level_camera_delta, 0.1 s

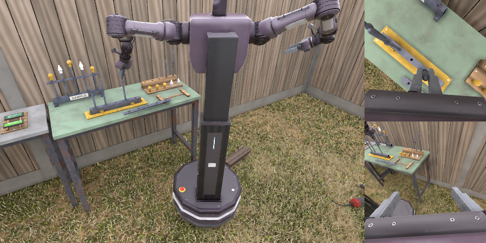R 670 431 1442, -74 50 46, 53 0 85, 110. L -411 598 1442, -35 92 17, 44 0 90, 11. Base. Camera 1615, 0 56 83, 100 0 0

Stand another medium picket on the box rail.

L500515500500499500489 B500500500
